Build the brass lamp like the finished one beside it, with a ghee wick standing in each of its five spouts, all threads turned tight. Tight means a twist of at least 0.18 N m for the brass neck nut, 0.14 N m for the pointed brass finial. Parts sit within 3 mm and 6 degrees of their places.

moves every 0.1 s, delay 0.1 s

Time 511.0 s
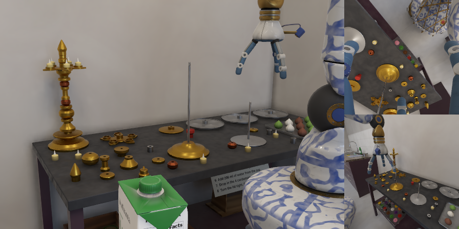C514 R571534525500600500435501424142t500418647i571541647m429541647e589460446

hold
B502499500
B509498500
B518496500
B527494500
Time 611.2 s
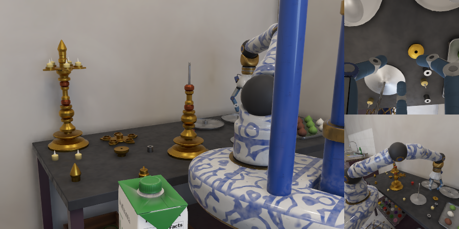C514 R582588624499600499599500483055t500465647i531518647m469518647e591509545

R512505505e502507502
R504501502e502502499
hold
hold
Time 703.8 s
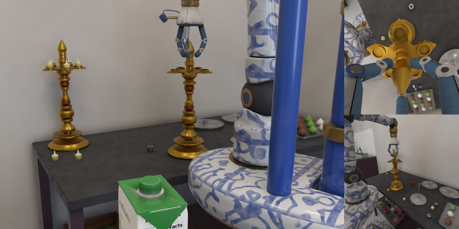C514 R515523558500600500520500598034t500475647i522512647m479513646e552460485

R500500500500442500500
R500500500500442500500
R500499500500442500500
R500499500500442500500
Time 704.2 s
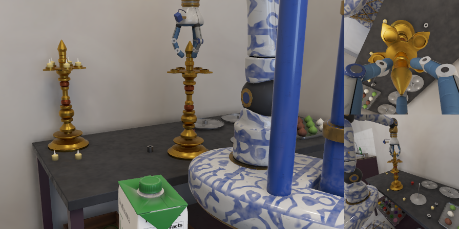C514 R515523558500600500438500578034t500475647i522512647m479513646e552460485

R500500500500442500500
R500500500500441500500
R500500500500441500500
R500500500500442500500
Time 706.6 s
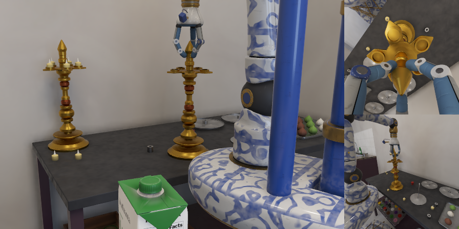C514 R515523557500600500442500581019t500483646i516507646m485510645e552460485

R500499501500558500500
R501499500500559500500
R501499500500559500500
R501499500500558499500
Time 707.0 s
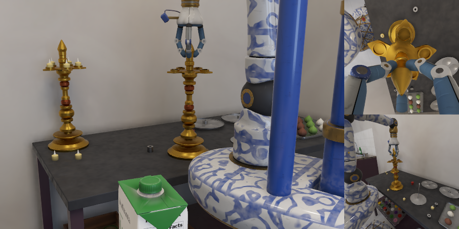C514 R515523558500600500525500597019t500483646i516508646m484510646e552460485

R501499500500558499500
R501499500500558500500
R501499499500558500500i486496493
R501499499500559500500
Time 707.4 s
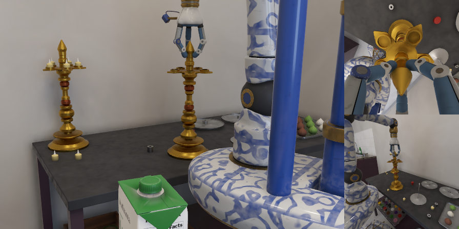C514 R515523558500600500590500544019t500483646i516507646m484510646e552460485

R501499499500559500500
R501499499500558500500
R500499499500556500500
R500499499499546499500
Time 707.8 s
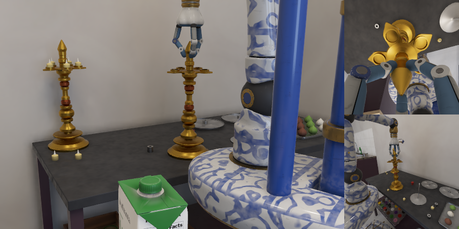C514 R515523558500600500591500459019t500483646i515508646m484510646e552460485

R500499499499534500500
R500499499500518500500
R500499499500506500500
Ri485496493
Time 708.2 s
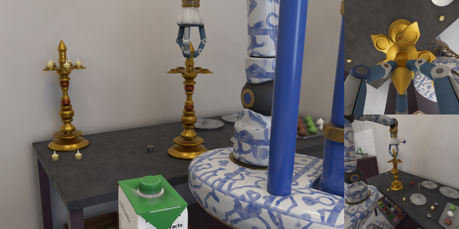C514 R515523558500600500566500425019t500483646i515508646m484510646e552460485

hold
Rt500508497i488497495m509494496
R500499499500499500500t500503499i496499499m503498499
R500499498500497500500t500499500i501500500m499500500
R499500499500487500500t500499500m499501500
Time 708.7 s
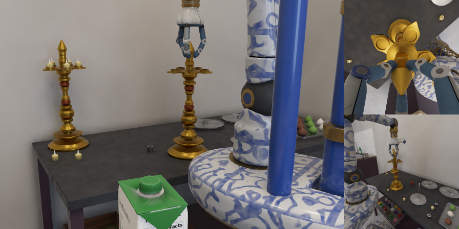C514 R515523558500600500567500425020t500483646i516508646m484510646e552460485

R499500499500476500500t500499499i501501499m499501499
R500500499500462500500t500498499i502501499m498502499
R500500499500450500500t500496500i503502500m497502500
R500500500500445500500t500497500m498501500
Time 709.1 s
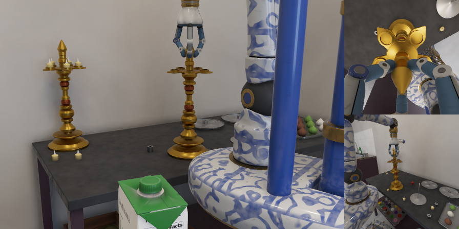C514 R515523558500600500588500453025t500480646i518510646m482511645e552460485

R500500501500445500500
R500499500500445501500t500499500i501501500m499500500
R500499500500445501500t500498500i501501500m498500501
R501500500500445500500i501501500
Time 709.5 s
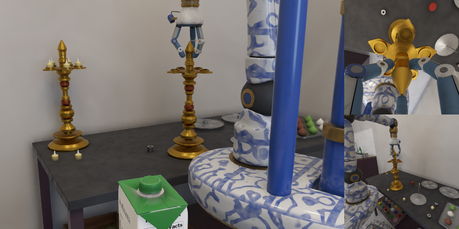C514 R515523558500600500595500532030t500477646i520511646m480512646e552460485

R500500500500444500500
R500500500500444500500i501501500
R500500500500445501500
R500500500500445501500
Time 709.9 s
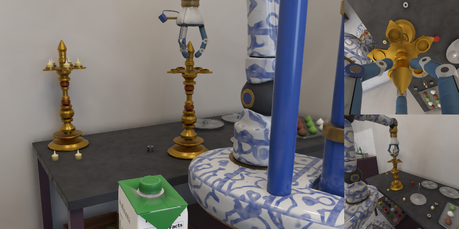C514 R515523558500600500540500592033t500475646i521512646m479512646e552460485

R500500500500445500500
R500499500500445500500
R500499501500445500500
R500500500500445500500
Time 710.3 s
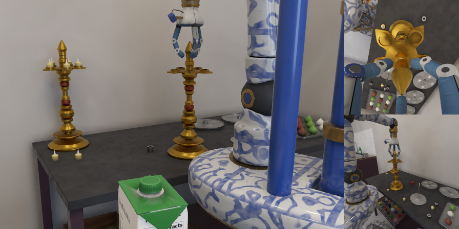C514 R515523558500600500460500592033t500475646i522512646m479512646e552460485

R500500500500444500500
R500500500500444500500
R500500500500445500500
R500500500500445501500
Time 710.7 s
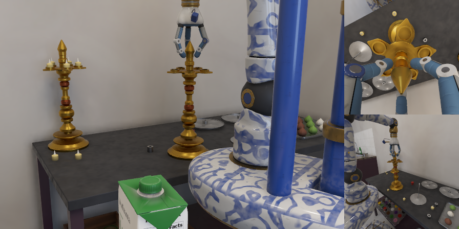C514 R515523558500600500405500532033t500475646i522512646m479512646e552460485

R500500500500445501500
R500500500500445500500
R500500500501445500500
R500500500501444500500
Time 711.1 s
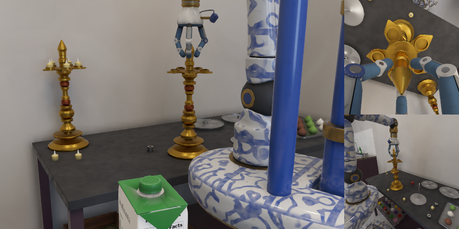C514 R515523558500600500412500452033t500475646i522512646m479512646e552460485

R501499500500444500500
R500499500500445500500
R500500500500447500500t500501500i498499500m502499500
R500500500500456500500t500503500i497498500m504498500
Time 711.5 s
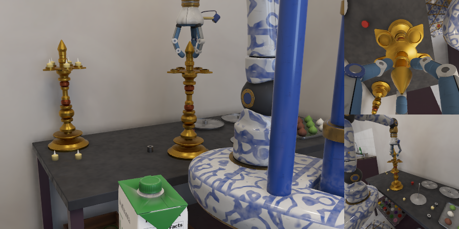C514 R515523558500600500476500403033t500475646i522512646m479512646e552460485

R500500500500468500500i497498500m504498500
R500500500500484501500t500503500i497498500m504498500
R500500500500497501500t500503500i497498500m503498500
R500500500500511500500t500503500i496498500
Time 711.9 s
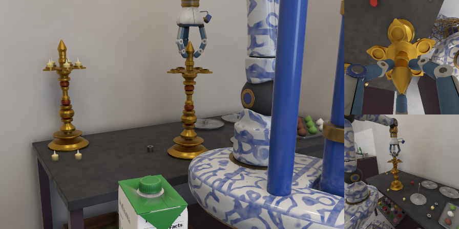C514 R515523558500600500524500403026t500478646i519511646m483510647e552460485

R500500500500522499500t500503501m501500500
R500500500500535500500t500503499i495497498m506496497
R500500500500546500500t500508496i489495494m512493493
R500500500500550500500t500509495i485494492m514490492
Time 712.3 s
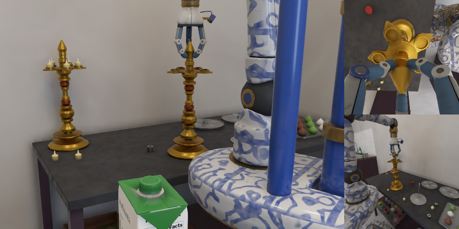C514 R515523558500600500493500400022t500481647i517508647m484510647e552460485

R500499500500551500500t500509495
R500499500500551500500t500511495i483494492m516489491
R500499500500551500500t500512494i482494490m518488489
R500499500500551500500t500513494i481494490
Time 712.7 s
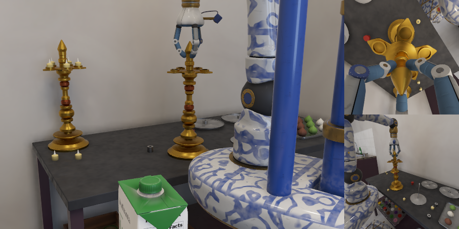C514 R515524558500600500427500432019t500482645i516507645m485509646e552460485

R500499500499551500500
R500499500499551500500
R500499500500551499500
R500499500500551499500
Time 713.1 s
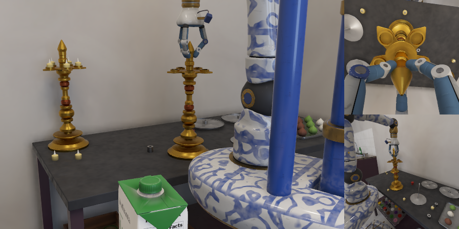C514 R515524558499600500400499501019t500482645i516507645m485509646e552460485

R500499500500552500500
R500499500500552500500
R500499500500551500500t500512494i481495490m517488489
R500499500500551500500
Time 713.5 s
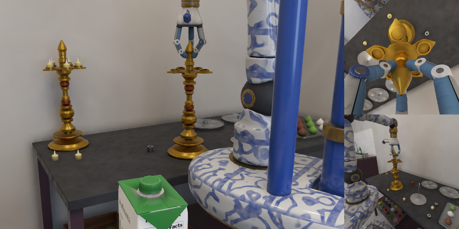C514 R515524558500600500436500577019t500482645i516507645m485509646e552460485

R500499500500551500500
R500499500500551500500
R501499500500551500500
R501499500500551500500
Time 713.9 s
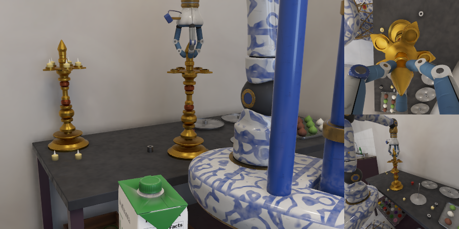C514 R515524558500600501498500600019t500482645i515508645m485509646e552460485

R500499500500551500500
R500499500500551500500
R500499499500549500500
R500499499500542500500i480496490m517487489
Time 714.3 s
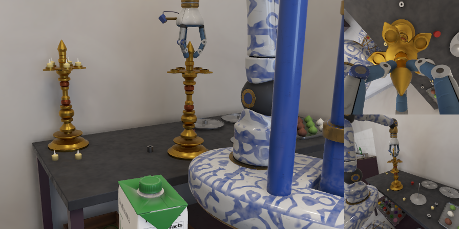C514 R515524558501600500567499574019t500482645i516507645m485509646e552460485

R500499500500533500500
R500499500500529500500i478500490m515483489
R500499500500528500500
R500499499500529500500i477501490m513481489
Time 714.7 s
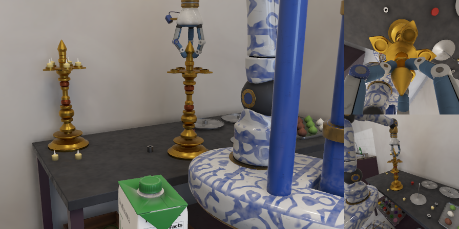C514 R515524558501600500596499529019t500483645i517505645m487512646e552460485

R500499499500529500500
R500499500500528500500m511479490
R500499500500526500500
R500499499500517500500i480500490m508475489
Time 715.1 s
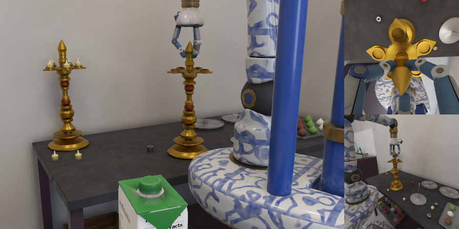C514 R515524558500600500599500488019t500482645i515507645m490514645e552460485

R499499498500507500500i482502492
hold
Ri482505493m507475490
Rt500510496i488500495m508482493
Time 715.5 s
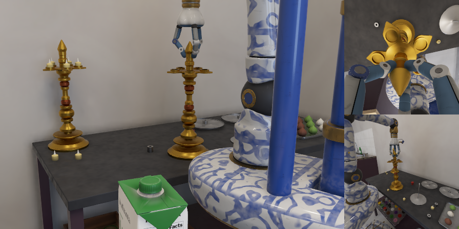C514 R515524558500600500596500473018t500482645i514506645m490514645e552460485

Rt500503498i495501498m503495498
Rt500499500i501500500m499500500
Rt500499500i500501500m498500500
R499499499t500498500i500501500m497499500
Rt500498500i500502500m497499500
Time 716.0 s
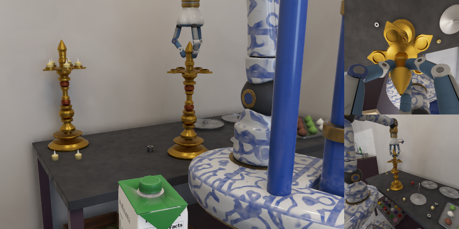C514 R515523558500600500596500473023t500480646i517506646m489517646e552460485

Rt500494500i504505499m492501500
Rt500491501i509509500m486503501
Ri510509501m487501501
Ri506505501m492499500
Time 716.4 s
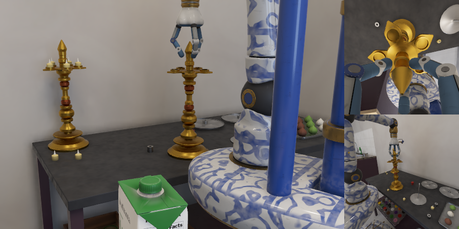C514 R515523558500600500596500473038t500473646i523512645m479518646e552460485

Rt500498500i502502501m497498500
hold
Rt500499500
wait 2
R491499502
R479499504t500502500i497499500m501498500
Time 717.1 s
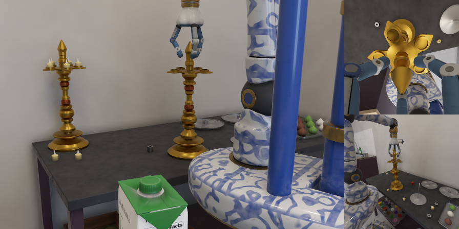C514 R515523558500600500596500473046t500469646i527516647m474516646e552460485

R464504504500498500500t500504500i496497500m503497500
R453510500500495500500t500504500i496497500m504497500
R446519494500492500500t500504500i497498500m504498500
R444527490500490501500t500504499i494497498m505497498
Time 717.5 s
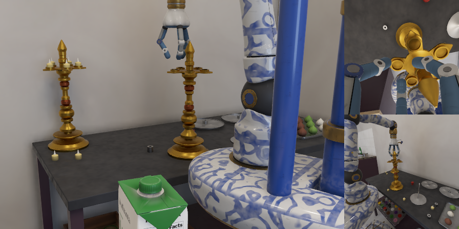C514 R501525559501600500597499476039t500473646i524513647m476514646e546462492

R446534488500489501500t500501500i499500500m501499500
R448539488500489501500t500503499i495497498m505497499
R450542489500490501500t500499501i501501501m499501501
R452544490501490501500t500499501
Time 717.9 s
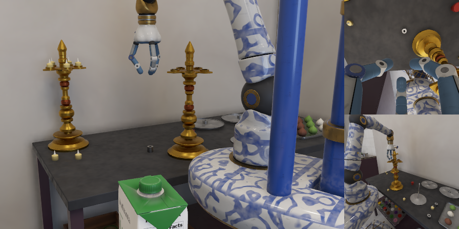C514 R477539555501600499600499492031t500476646i520512646m480511646e535466499

R453545490501489501500
R452545489500489501500
R452545490500489501500
R452546490500489501500
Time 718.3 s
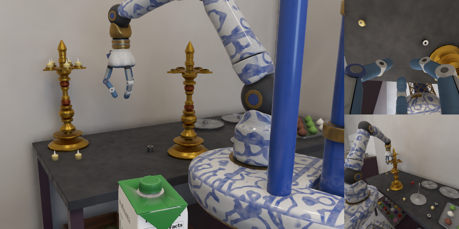C514 R456558551501600500600499508033t500475647i521512647m479512646e520474506

R453545490500489501500
R453545490501489502500
R456542491501490502500
R460538492500491501500
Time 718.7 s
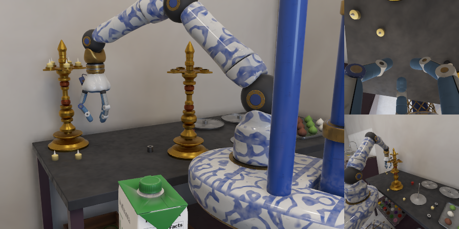C514 R435578546501600500597499524034t500475647i521512647m479512646e503489511

R469529494500493501500
R479520496501495501500
R490510499
hold
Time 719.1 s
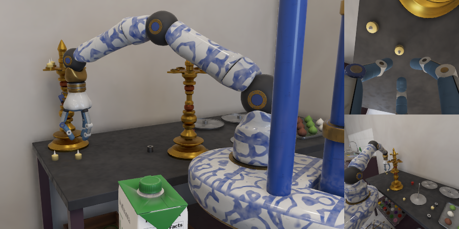C514 R422591544501600500594499534034t500475647i521512647m479512646e492503512

R500499501500500501500
hold
R500501500
R499508500
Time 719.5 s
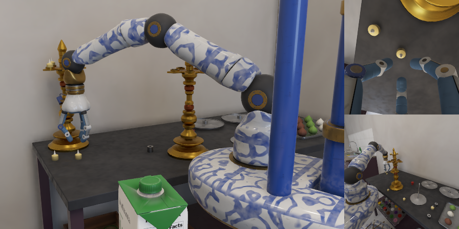C514 R421592544500600500594500535034t500475647i521512647m479512646e492504512

R499516501e498509506
R499524501
R499529501
R499524500
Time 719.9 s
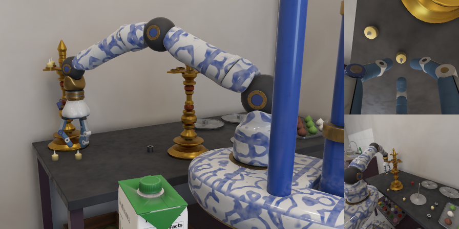C514 R421598544500600500594500535034t500475647i521512647m479512646e491508514

R500517501t500503500i498498500m502499500
R501509501t500509500i493495500m507496500
R500504500t500505500i497498500m503498500
R500501500t500505498i494497497m506497498
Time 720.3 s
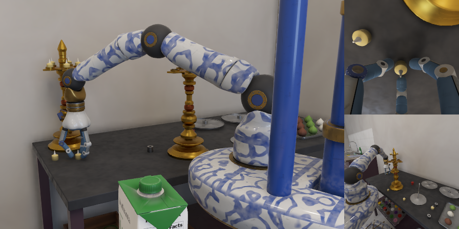C514 R420607544500600500594500535028t500478647i519511647m481511646e489512515

Rt500503500i498499500m501499500
Rt500504500i497498500m503498500
Rt500499500i501501500m499500500
Rt500502498i496498498m504498498
